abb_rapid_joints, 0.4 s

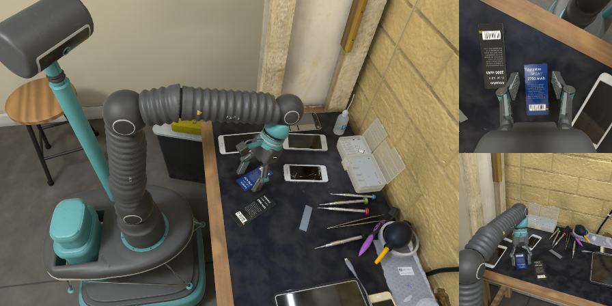R joints 2 4 95 -14 104 -31, 423 -66 16, -40 -21 -89, -47 88 0, 61. Torso joints 126. Camera 301 -589 790, 8 62 -78, 99 -12 0
MoveAbsJ [2.0,4.3,95.0,-13.6,104.2,-30.8], vmax, fine, tool0;
g_MoveTo 61.1;
Set_torso [126.1];

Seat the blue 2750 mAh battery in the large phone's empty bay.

MoveAbsJ [2.0,4.3,95.0,-13.6,104.2,-30.7], vmax, fine, tool0;
g_MoveTo 21.1;
